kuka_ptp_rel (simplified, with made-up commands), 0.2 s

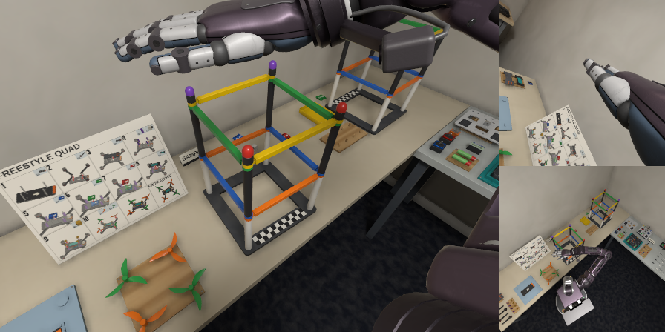R joints 126 70 -82 131 123 -50 5, 340 -81 1341, 18 38 -91, 39 82 42, 24, tips 47 87 62, 22 120 81, 4 129 86, -15 121 82, -33 103 72. Torso joints 760. Base. Head -23 47. Camera 124 -34 1481, 63 -26 -73, -39 -92 0

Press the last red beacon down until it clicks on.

END
